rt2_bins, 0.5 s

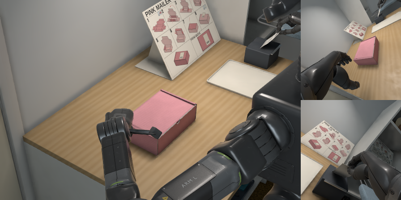R 414 -669 159, 64 8 -77, 76 9 64, 0, tips 16 47 122, 23 58 125, 6 60 124, -10 42 58, -22 41 53. L 421 233 173, 22 -26 -94, -60 73 -34, 73, tips 15 -2 125, 21 -91 125, 4 -90 125, -12 -91 122, -27 -91 108. Base. Camera -302 944 1044, 54 -60 -59, -75 -67 0

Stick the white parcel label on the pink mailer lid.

0 117 127 151 128 128 128 255 128 129 128 128 127 128 128 127 128 127 129 128 128 129 127 128 128 128 128 128 128 61 128 128 128 128 128 128 128 128 128 128 128 128 128 128 128 128 128 128
